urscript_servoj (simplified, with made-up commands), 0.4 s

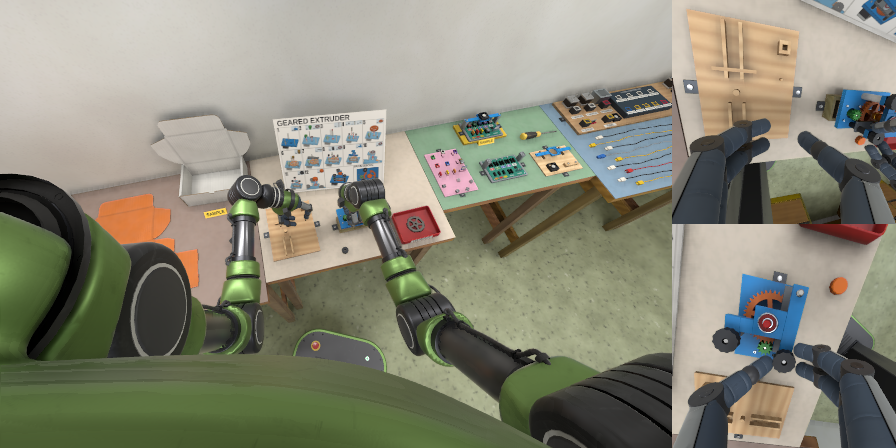R joints -30 17 75 11 -55 162, 549 68 117, -2 -3 -100, -71 -70 3, 22, tips 0 -20 144, 12 19 146, -12 19 146. L joints 19 -1 97 53 -87 99, 492 232 137, 11 -22 -97, 43 -87 24, 29, tips 0 24 145, 12 -23 146, -12 -23 146. Torso joints 826. Base. Head 13 63. Camera 95 16 962, 44 10 -89, 22 -98 0
right: servoj([-0.5252, 0.2890, 1.3144, 0.1875, -0.9591, 2.8295])
right: rq_move(210)
right: set_thumb([0.000, -0.020, 0.144])
right: set_index([0.012, 0.019, 0.146])
right: set_middle([-0.012, 0.019, 0.146])
left: servoj([0.3255, -0.0195, 1.6858, 0.9317, -1.5184, 1.7237])
left: rq_move(196)
left: set_thumb([0.000, 0.024, 0.145])
left: set_index([0.012, -0.023, 0.146])
left: set_middle([-0.012, -0.023, 0.146])
set_torso([0.826])
set_base([0.000, 0.000, 0.0000])
set_head([0.2234, 1.1041])

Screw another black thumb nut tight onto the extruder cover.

right: servoj([-0.4437, 0.4179, 1.1279, 0.6509, -1.3864, 1.7682])
right: rq_move(202)
right: set_thumb([0.000, -0.023, 0.145])
right: set_index([0.012, 0.021, 0.146])
right: set_middle([-0.012, 0.021, 0.146])
left: rq_move(197)
left: set_thumb([0.000, 0.024, 0.146])
left: set_index([0.012, -0.023, 0.147])
set_base([0.000, 0.000, 0.0001])
